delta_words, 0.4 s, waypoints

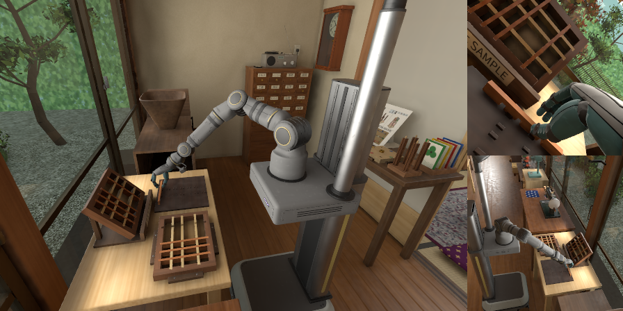R -328 603 867, -14 99 -2, -97 -14 -19, 14, tips 13 26 105, 18 53 106, 4 53 105. Base. Camera 649, 1 45 89, 100 -2 0

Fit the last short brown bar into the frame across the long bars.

R down 16 near 1 open 1t500500500i500500500m500500500 B500500500
